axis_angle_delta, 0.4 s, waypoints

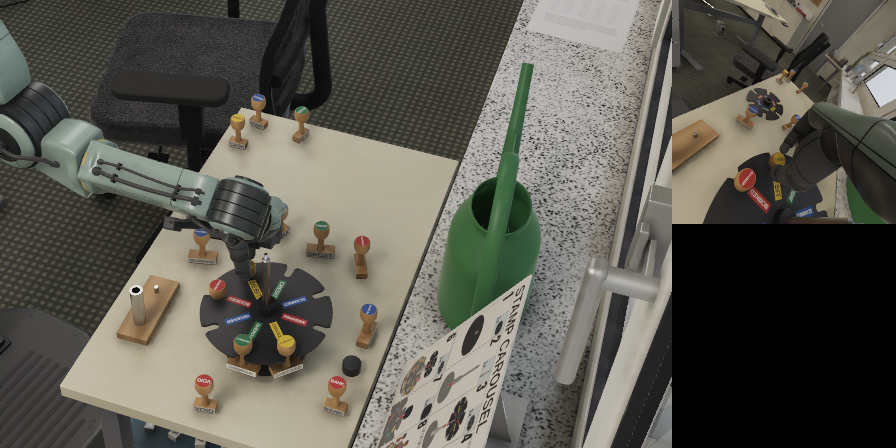R 544 131 836, 0 0 -100, -34 94 0, 12, tips 19 35 148, 20 78 150, 9 54 76, -13 51 67. Camera 1156 -827 2032, -31 64 -70, 88 47 4

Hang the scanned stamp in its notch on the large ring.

position: -3.9 1.2 1.8; rotation: -0.21 0.97 0.12 0.1; gripper: 2.6; thumb: 0.0 -1.1 0.0; index: -0.1 1.0 0.0; middle: 0.0 -0.2 1.0; ring: 0.0 -0.1 0.8
